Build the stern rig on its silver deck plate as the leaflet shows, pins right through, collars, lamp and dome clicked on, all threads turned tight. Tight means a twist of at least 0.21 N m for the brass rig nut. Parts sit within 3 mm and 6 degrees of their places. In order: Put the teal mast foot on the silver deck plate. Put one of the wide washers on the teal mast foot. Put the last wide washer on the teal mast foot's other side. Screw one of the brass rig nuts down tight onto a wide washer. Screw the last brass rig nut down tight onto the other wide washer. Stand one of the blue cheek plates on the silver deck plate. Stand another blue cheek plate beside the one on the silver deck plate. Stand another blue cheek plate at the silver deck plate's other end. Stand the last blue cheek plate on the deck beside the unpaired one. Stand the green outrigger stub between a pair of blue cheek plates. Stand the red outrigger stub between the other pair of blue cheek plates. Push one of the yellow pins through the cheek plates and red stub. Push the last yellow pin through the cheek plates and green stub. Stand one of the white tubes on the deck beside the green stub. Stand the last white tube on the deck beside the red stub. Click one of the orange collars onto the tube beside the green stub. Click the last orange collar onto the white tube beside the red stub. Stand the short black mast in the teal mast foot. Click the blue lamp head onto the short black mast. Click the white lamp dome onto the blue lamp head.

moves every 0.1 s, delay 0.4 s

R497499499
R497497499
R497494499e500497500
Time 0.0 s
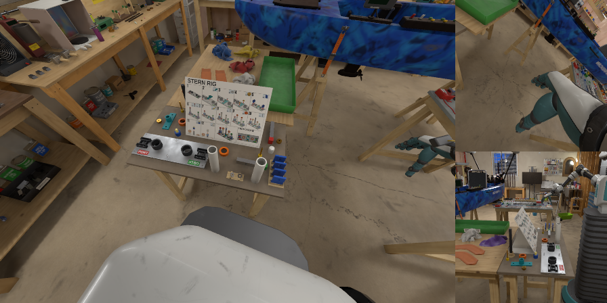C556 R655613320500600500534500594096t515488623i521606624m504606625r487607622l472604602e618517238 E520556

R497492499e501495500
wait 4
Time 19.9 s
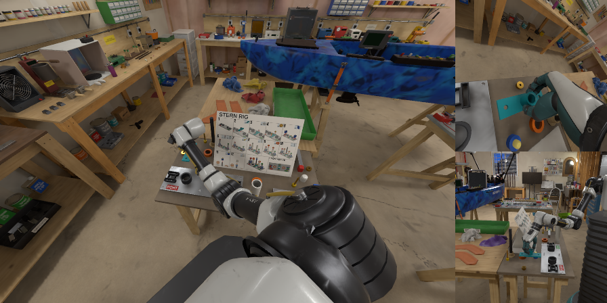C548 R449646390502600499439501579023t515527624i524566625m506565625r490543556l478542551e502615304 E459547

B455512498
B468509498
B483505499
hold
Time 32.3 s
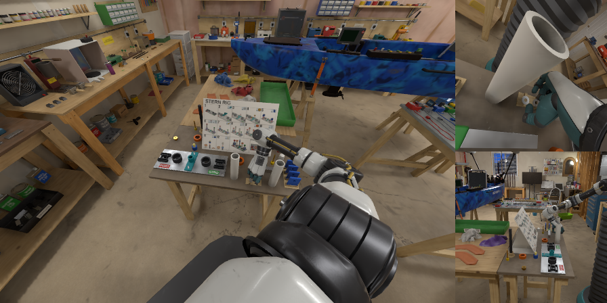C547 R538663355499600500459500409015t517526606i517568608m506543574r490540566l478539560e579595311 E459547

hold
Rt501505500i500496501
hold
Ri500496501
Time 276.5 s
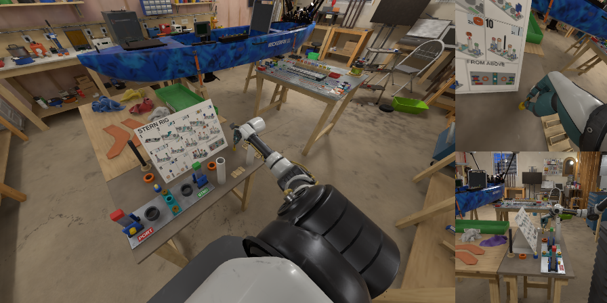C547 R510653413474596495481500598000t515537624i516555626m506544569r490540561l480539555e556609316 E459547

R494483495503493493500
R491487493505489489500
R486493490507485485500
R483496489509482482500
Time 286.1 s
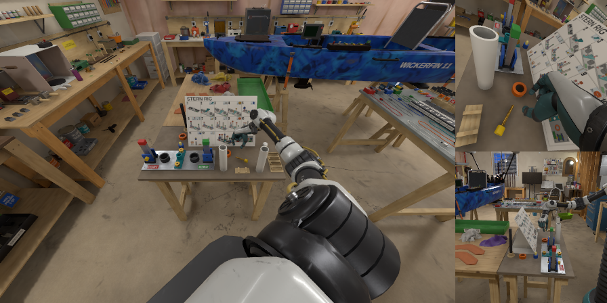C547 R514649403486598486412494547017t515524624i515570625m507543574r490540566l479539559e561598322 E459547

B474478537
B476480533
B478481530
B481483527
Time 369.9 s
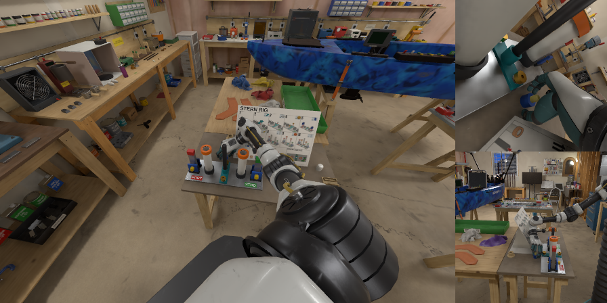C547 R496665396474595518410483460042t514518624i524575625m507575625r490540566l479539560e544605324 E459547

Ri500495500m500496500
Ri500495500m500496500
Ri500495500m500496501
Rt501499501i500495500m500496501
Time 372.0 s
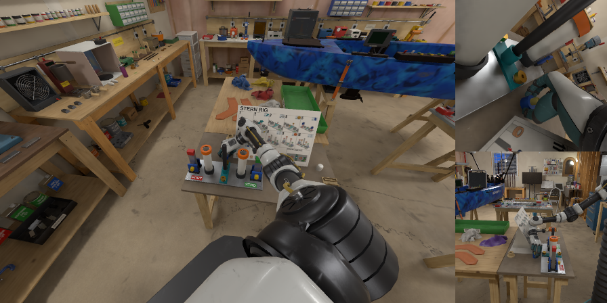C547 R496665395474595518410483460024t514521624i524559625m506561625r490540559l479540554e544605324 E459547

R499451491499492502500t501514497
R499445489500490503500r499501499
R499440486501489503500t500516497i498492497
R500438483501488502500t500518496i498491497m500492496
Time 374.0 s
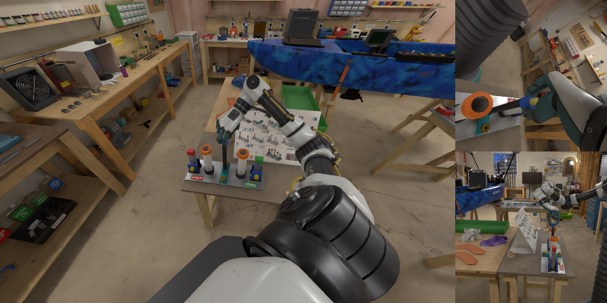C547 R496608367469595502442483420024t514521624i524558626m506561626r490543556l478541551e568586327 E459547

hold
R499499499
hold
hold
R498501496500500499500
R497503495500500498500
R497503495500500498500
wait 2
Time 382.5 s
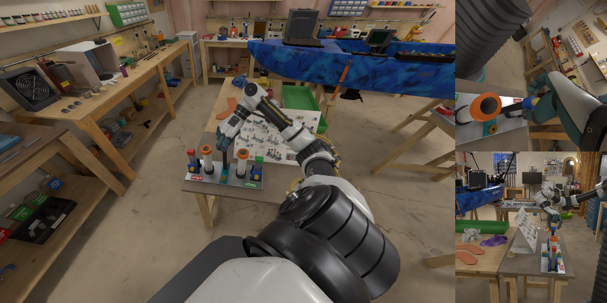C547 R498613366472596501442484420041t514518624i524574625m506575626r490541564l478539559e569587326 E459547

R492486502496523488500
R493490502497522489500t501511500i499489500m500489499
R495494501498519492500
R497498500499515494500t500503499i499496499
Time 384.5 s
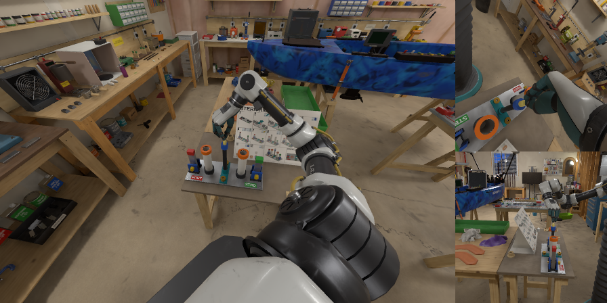C547 R495602367499600500407499463000t515543624i523550625m506549625r490540565l479539559e568585328 E459547

Rt500500499i500499500r500500497l500500498
R500502499r500501498l500501499
R501505499
R502507500r499501500
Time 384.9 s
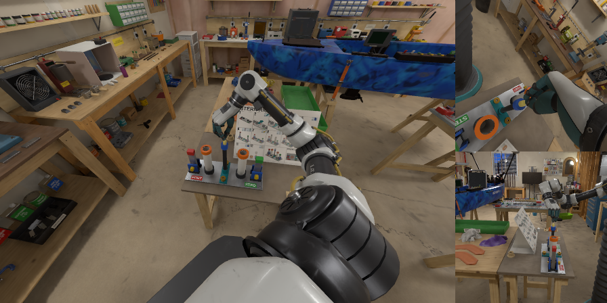C547 R495602367499600500407499463000t516543623i524550625m506549624r490540561l479540555e568585328 E459547

R501506499500500499500i499499499l500500501
R500506499m501499500
R499506498i499499499r500501501
R499507499t501509497i498495498m500497498
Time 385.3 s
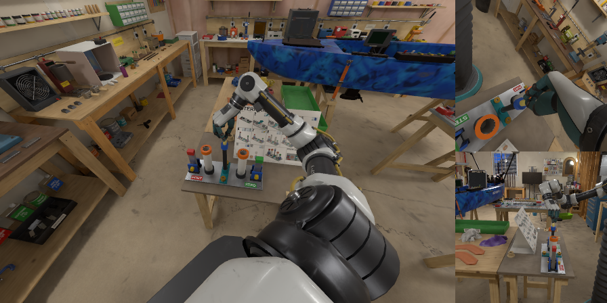C547 R496603368499600500407499463000t516542623i525550626m505550625r491541559l479541554e569585327 E459547

R499509499t502524490i496487495m499489494
R500512500t503531484i494482492m499485491r500500499l500500499
R500514500t503525488i495483493m499488494r500500498
Rt503524488r500501498l500500498
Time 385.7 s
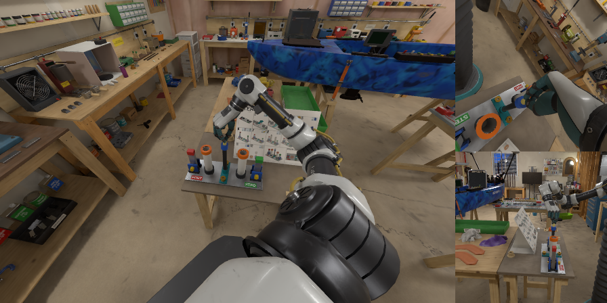C547 R496605368500600500407500463000t516542623i524551625m506549624r490541560l479540555e569586327 E459547

Rt503518492i495485494m499491495
Rt502512495i497486494m500494497
Rt500506498i497489496m500496499r500500501l501500501
Rt498500500i495495498m499499500r500499502
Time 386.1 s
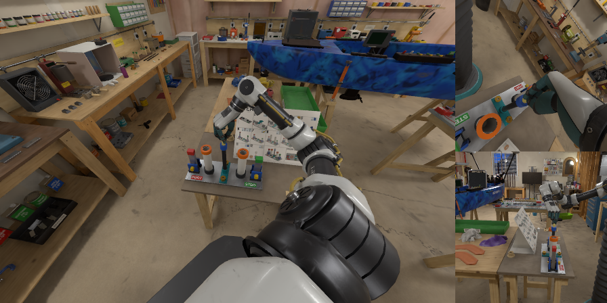C547 R496606368499600501407500463000t515548621i524552626m505547623r490541559l478541554e569586328 E459547

Rt499499501l501500502
Ri497495498r500499502l500499502
R499511501r500499502l500499502
R499507501
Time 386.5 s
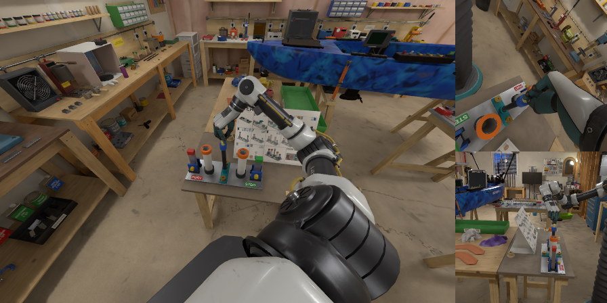C547 R496606369499600501407500463000t516549621i526550625m506547623r490542559l479540553e569586328 E459547

R499503500
R499500500r500500501l500500501
R499495499t499499500i498496498m500502500
R498490499t499494501i499502500m500507501r500500502l500500502
R498485498t499489502i501508500m501513502r500500502
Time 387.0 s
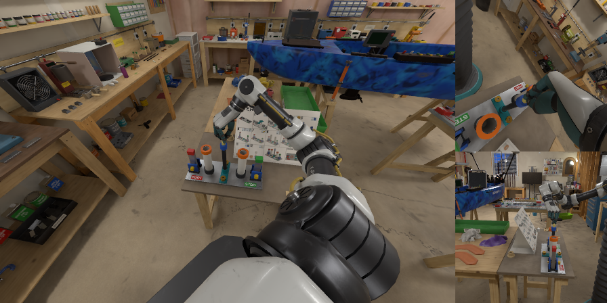C547 R496606369500600500407500463000t516547622i525551626m506546623r490541562l479539556e569586328 E459547

R498484498t499487502i500509499m500514502r500500502
R500487498i501509499r500500502l501500502
Ri499506500
R500497499
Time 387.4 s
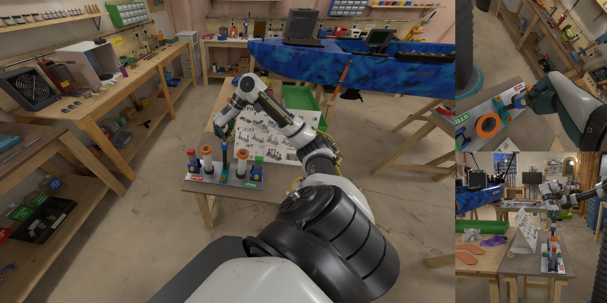C547 R496603368500600500407500463000t516545622i524551626m506548623r490541564l478539557e568585327 E459547

Ri499501500
hold
hold
hold
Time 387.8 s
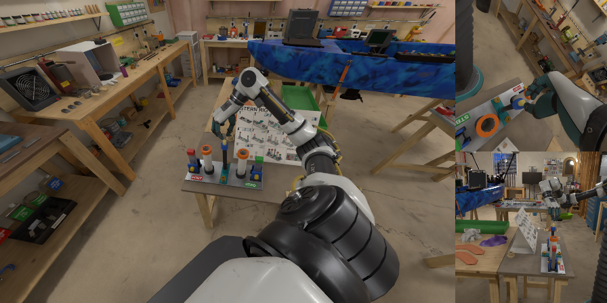C547 R496600368500600500407500463014t515533624i524561626m506561625r490541566l479539560e568584328 E459547

R504498508500502501500
R510499518500505502500
R517510528499507503500
R521524532499508503500
R525539531498509503500
R527549529499509502500
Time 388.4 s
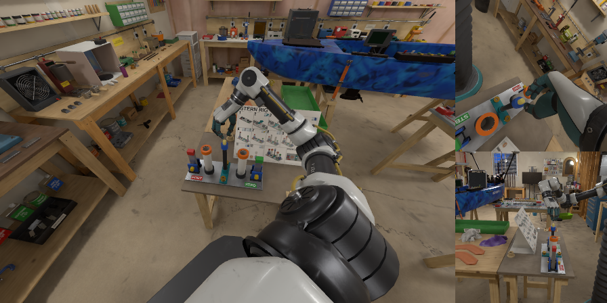C547 R497599370499600500406499465014t515532624i523561625m506561625r490541566l479539560e568583328 E459547

R527553523499509501500
R525552517500508500500
R523547512501507499500
R519538509502505498500
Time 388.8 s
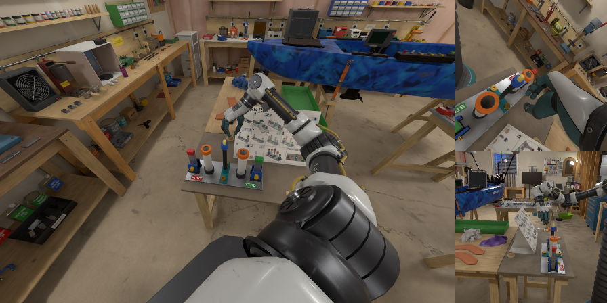C547 R506611382495600497403494476014t515532624i523561625m506561625r490541566l479539560e571582327 E459547

R514527506501503499500
R509517504501502499500
R505507502
hold
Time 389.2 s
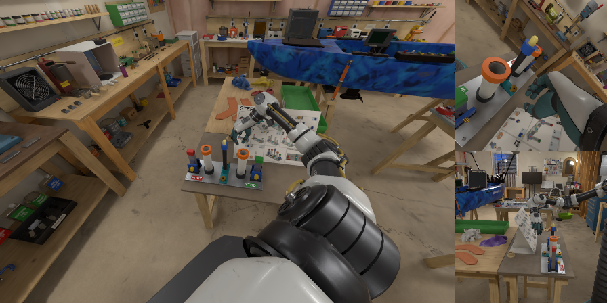C547 R516632390495600498401494487014t515532624i523561625m506561625r490541566l479539560e572587324 E459547

hold
R499498498
hold
B499499499
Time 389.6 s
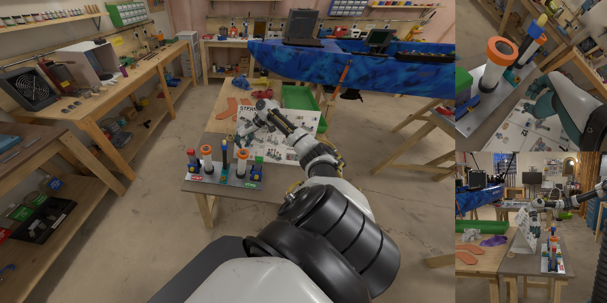C547 R520639392496600499401495489014t515532624i523561625m506561625r490541566l479539560e571590323 E459547

B496496498
B492492496
B488488494
B484484491
B480481490
B476478488
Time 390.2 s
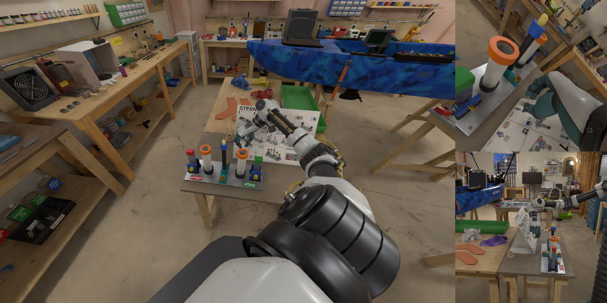C547 R520639392496600499401496489014t515532624i523561625m506561625r490541566l479539560e572590323 E459547

B474475487
B472473485
B470471484
B469471484
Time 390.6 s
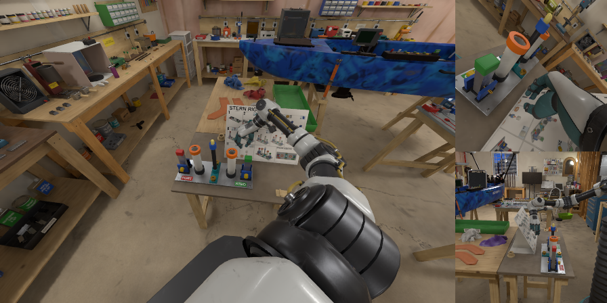C547 R520639392496600499401496489014t515532624i523561625m506561625r490541566l479539560e570589323 E459547

B469470484
R499498498 B469471484
B471472485
R499498498500500500500 B472473485
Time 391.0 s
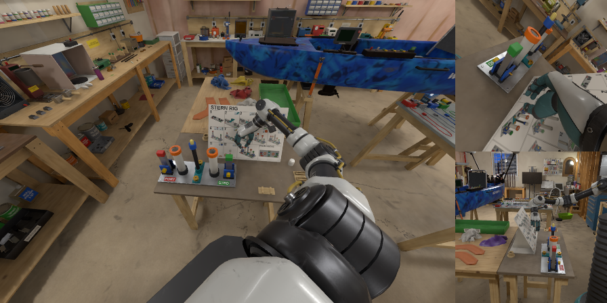C547 R520639392496600499401496489014t515532624i523561625m506561625r490541566l479539560e569589323 E459547

R498498499 B474475486
B477478488
B480480490
B483484491
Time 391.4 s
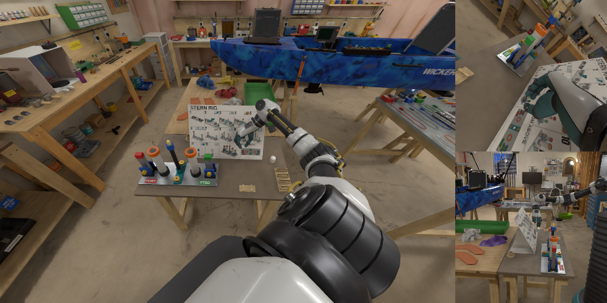C547 R520639392496600499401495489014t515532624i523561625m506561625r490541566l479539560e568590323 E459547

B487488493
B491492495
hold
hold
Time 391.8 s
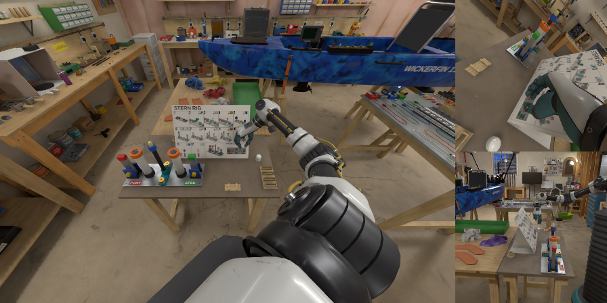C547 R519639392495600499401495489014t515532624i523561625m506561625r490541566l479539560e569590323 E459547

hold
hold
hold
hold
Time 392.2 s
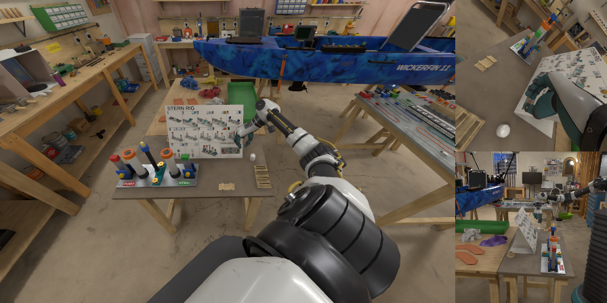C547 R519639392495600499401495489014t515532624i523561625m506561625r490541566l479539560e570590323 E459547

hold
R500498498
hold
hold
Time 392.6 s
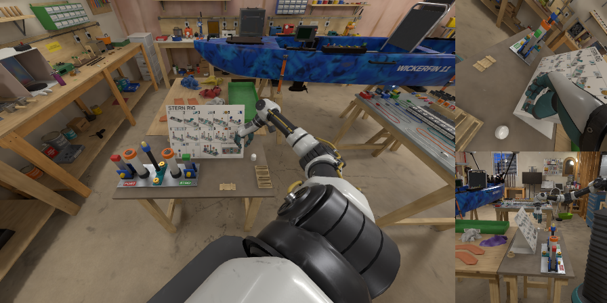C547 R520639392496600499401495489014t515532624i523561625m506561625r490541566l479539560e571590323 E459547

R506504500500501500500t500497500i500502500m500503500
R515511502500502499500t500485500i500514500m500515500
R524518503500504498500t500484500i500515500m500516500
R529521503500505498500t500488500
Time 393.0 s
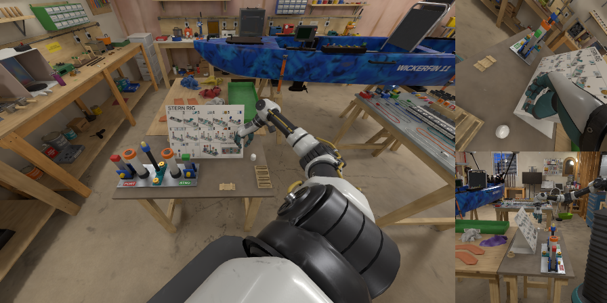C547 R520639392495600499401495489014t515532624i523561625m506561625r490541566l479539560e571590323 E459547

R529521502501504498500i500505500
R525520502501504497500
R517516501501503497500
R509512499
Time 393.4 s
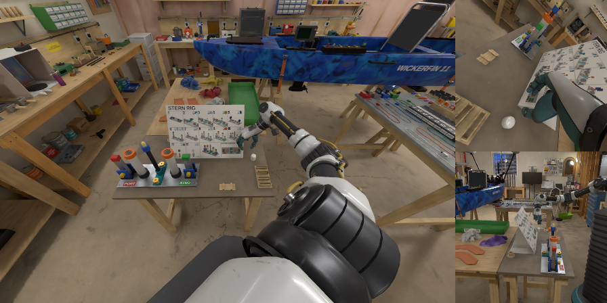C547 R527645393497600499400497493041t515519624i524574625m506575625r490541566l479539560e572589322 E459547

R504506499
hold
hold
R499498498
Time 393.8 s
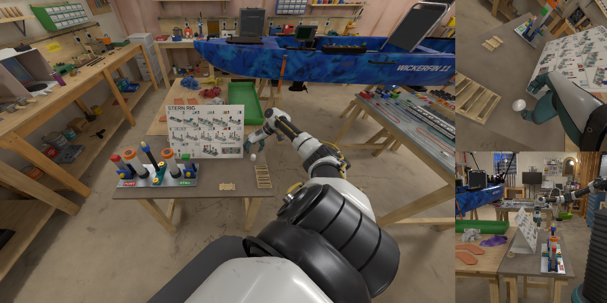C547 R536653394500600499400500498046t515516624i524577625m506577625r490541566l479539560e573590321 E459547

hold
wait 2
R499507499500501500500
R499515499
R499519499
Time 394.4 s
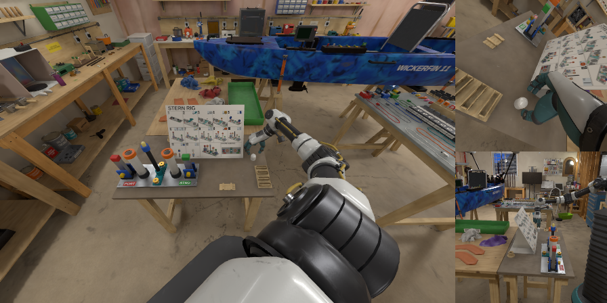C547 R537654394500600500400500498046t515516624i524577625m506577625r490541566l479539560e573591321 E459547

R499516499501500500500
R499513499
R499510498
hold
R500501498
